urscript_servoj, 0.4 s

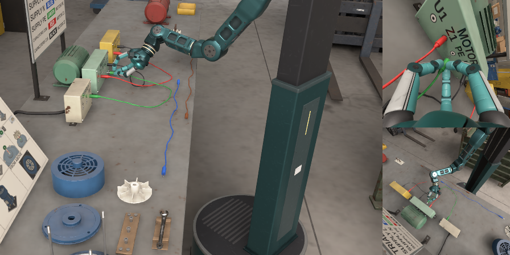R joints -15 27 71 46 -86 17, 608 277 62, 63 56 -53, 78 -47 42, 8, tips 0 -15 151, 7 4 149, -12 7 152. Torso joints 713. Base. Camera -839 1387 815, 58 -65 -49, -72 -69 5
servoj([-0.2561, 0.4760, 1.2472, 0.7943, -1.5057, 0.2964])
rq_move(242)
set_thumb([0.000, -0.015, 0.151])
set_index([0.007, 0.004, 0.149])
set_middle([-0.012, 0.007, 0.152])
set_torso([0.713])
set_base([0.000, 0.000, 0.0000])

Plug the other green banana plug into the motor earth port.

servoj([-0.2701, 0.4899, 1.2132, 0.7960, -1.4532, 0.3088])
rq_move(255)
set_thumb([0.000, -0.011, 0.150])
set_index([0.006, 0.004, 0.148])
set_middle([-0.007, 0.002, 0.149])
set_base([0.000, 0.000, -0.0001])
